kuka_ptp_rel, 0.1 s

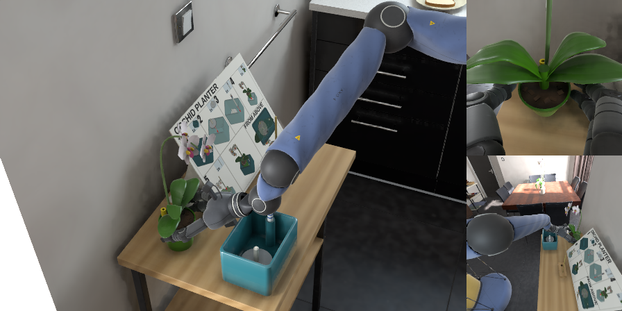R joints 100 6 -125 76 -43 -41 -102, 1103 40 82, 86 -8 -50, -13 -99 -8, 106, tips 0 -65 177, 15 64 178, -15 63 178. Torso joints 631. Base. Camera 685 1084 1206, 19 -75 -64, -98 -21 -4

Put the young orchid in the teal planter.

GRIP(103.3)
SET_thumb({thumb_x 0.0, thumb_y 4.1, thumb_z 0.0})
SET_index({index_x 0.0, index_y -2.2, index_z 0.0})
SET_middle({middle_x 0.0, middle_y -1.9, middle_z 0.4})
